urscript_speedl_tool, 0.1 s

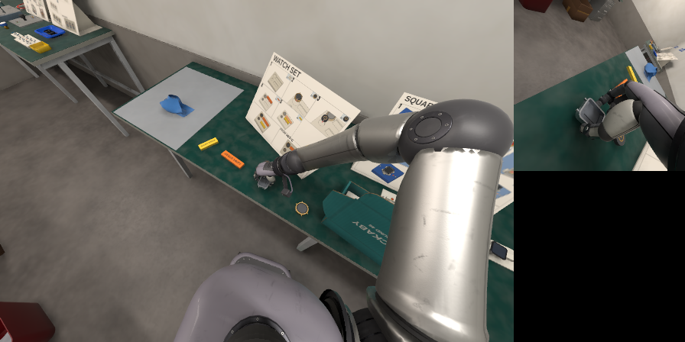R 24 569 300, 0 100 0, -92 0 39, 23, tips 13 13 104, 13 60 106, 5 37 54, -8 35 48. Base. Head 18 59. Camera 598, 0 85 52, 100 0 0

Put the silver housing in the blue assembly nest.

speedl(in_tool([0.005, 0.001, -0.055, 0.00, 0.00, 0.00]), a=5)
rq_move(230)
set_thumb([0.000, 0.000, 0.000])
set_index([0.000, 0.000, 0.000])
set_middle([0.000, 0.000, 0.000])
set_ring([0.000, 0.000, 0.000])
set_base([0.000, 0.000, 0.00])
set_head([0.00, 0.00])
